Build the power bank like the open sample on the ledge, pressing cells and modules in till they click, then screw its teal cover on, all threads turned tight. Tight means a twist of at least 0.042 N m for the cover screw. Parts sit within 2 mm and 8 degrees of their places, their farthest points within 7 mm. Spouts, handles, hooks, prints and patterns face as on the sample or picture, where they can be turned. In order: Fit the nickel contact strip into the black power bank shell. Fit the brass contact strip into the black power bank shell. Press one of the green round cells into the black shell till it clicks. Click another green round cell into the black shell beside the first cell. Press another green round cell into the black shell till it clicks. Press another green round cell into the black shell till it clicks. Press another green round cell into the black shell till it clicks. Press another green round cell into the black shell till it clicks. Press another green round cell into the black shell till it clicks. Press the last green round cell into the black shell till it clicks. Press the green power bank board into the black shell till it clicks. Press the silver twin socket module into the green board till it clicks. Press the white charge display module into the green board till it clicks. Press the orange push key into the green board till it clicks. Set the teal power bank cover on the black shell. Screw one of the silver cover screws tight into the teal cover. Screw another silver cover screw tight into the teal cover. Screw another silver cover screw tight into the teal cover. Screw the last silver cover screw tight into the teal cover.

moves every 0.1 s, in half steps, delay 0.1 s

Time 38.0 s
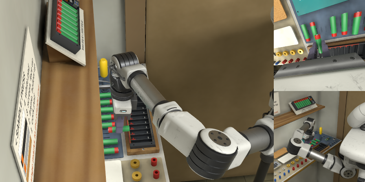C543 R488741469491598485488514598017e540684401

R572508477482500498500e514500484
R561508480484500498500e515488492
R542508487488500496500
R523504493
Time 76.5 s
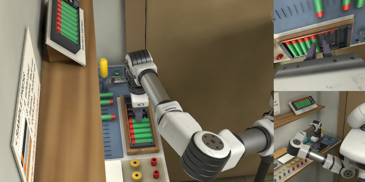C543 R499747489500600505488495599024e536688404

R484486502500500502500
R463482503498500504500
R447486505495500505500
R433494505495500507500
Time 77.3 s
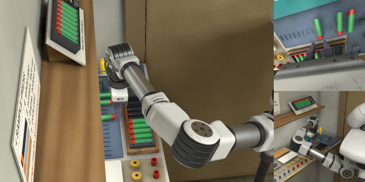C543 R479745491493600500489500599027e529688415

R465510504498500504500
hold
R496502501500500502500
hold
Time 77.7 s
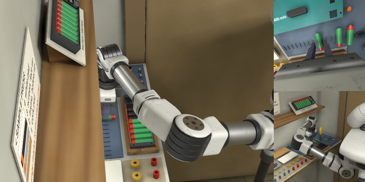C543 R472747492491600498489501599027e527688417

hold
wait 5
R500502500
R500508500
R500514498
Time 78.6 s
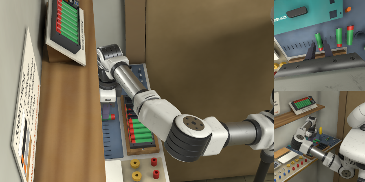C543 R472747492490599498489501599027e527689417

R500518498
R500516500
R500512500
R500506500
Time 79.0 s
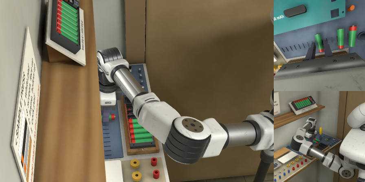C543 R472750492490600498489501599027e527690417

hold
hold
R500500500500500500482
hold
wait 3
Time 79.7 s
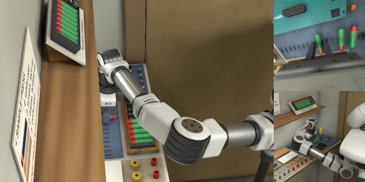C543 R472751491490600498489501599020e527690417

hold
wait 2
R500492500
R500486500
R502480500500504502500
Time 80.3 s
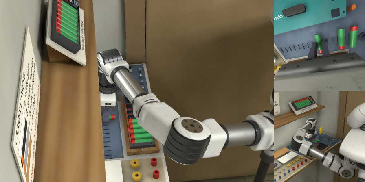C543 R472750492490599498489501599017e527690417

R504480501498514500500
R510484501496536499500
R516492500494560499500
R520492499492580497500
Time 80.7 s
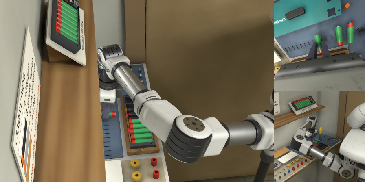C543 R474746492490599498506503600017e528689416

R522488499493592495500
R524484501493596493500
R526484499493596493500
R528484500495596493500
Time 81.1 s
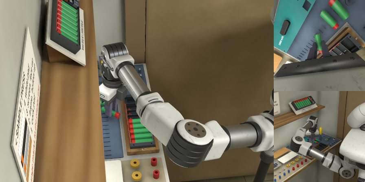C543 R478744492493600499566506575017e528691414

R530484500495596491500e497520492
R530486500497596492500
R530490500497596492500
R531494498499598492500
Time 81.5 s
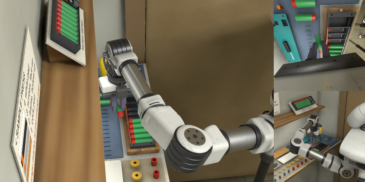C543 R485741492498600500599502515017e528695413

R530498500501598492500
R528500500503598492500e501508494
R528500500503598494500e505496495
R530502500505598495500e503504494
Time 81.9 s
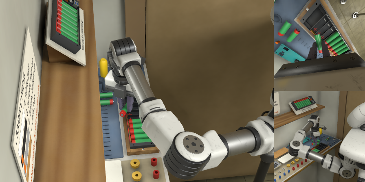C543 R491740491504600500585497448017e528697411

R530504500505596493500e505496493
R526508499505590493500e503500494
R524510499507580495500e501510494
R516510500504558497500e499518494
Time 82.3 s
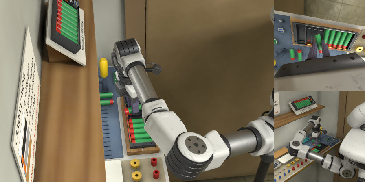C543 R497741492508600500534497406017e528698410

R510506499502534498500e499514496
R506502501502516498500
hold
hold
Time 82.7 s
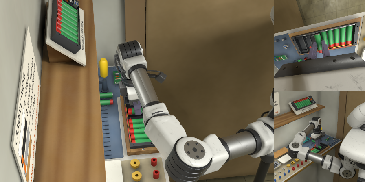C543 R499743491510599501512500401017e528700409

hold
R500504500
R500508500
R500514500
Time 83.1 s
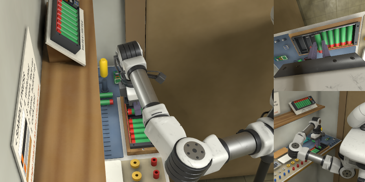C543 R499743491510599501512500401017e528701409

R500516500500502500500
R500514500
R500510500500500500510
R500506500500500500507
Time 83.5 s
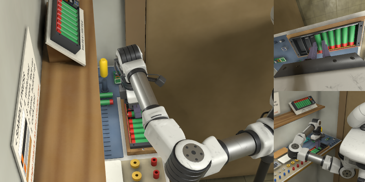C543 R499746491510599501511500401017e528702409

hold
hold
R500498500500500502500
R500488500501500506500
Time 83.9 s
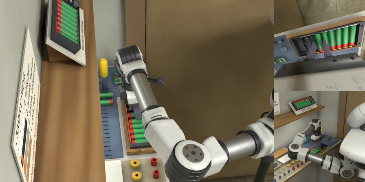C543 R499746491510599501511500401024e528702409

R500480502505500509500
R499482508508500513500
R498490514508498513500
R498498518505498509500
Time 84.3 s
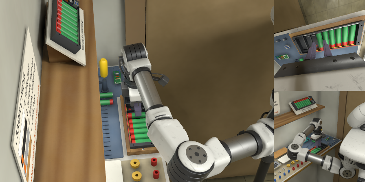C543 R499743493502600505511505401024e529701407

R498504516503500504500
R499508510502500502500
R500512502
R500514500
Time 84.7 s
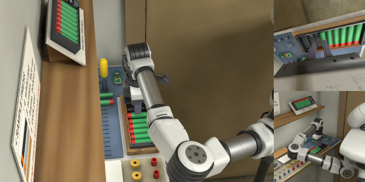C543 R498745495500600507511507401024e529701408

R500516500
R500518500
R500522500
R500522500
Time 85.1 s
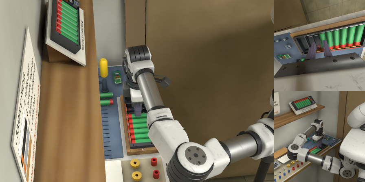C543 R498747495499600506512506401024e529702407

R500522500
hold
R500524502
hold
hold
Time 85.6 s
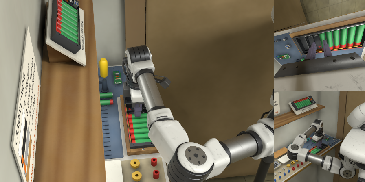C543 R498747495499600506512506401024e529702408

R500514500
R500504502502500500503
R491494505
R480486512
R461482521503500504500
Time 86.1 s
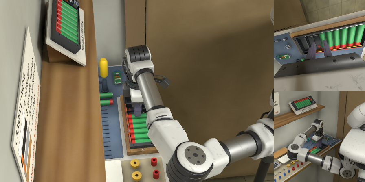C543 R497746495499600506512506401024e528702409

R444484529503500506500
R431490535505500509500
R424498539505500509500
R422510540505498511500
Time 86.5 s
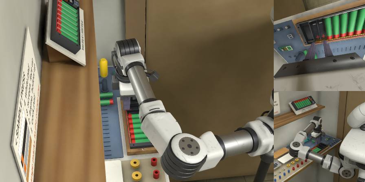C543 R485743502495599509511509401027e524701417

R424518539505498511500
R442518531505500509500
R463512519
R483506508
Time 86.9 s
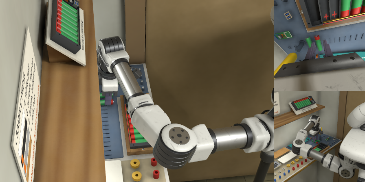C543 R471746509489599512511513401027e520703424

hold
hold
hold
R500504500
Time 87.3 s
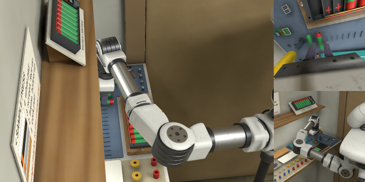C543 R470747509489599512511513401027e520703424

R500508500
R500514500
R500518500
R500518500
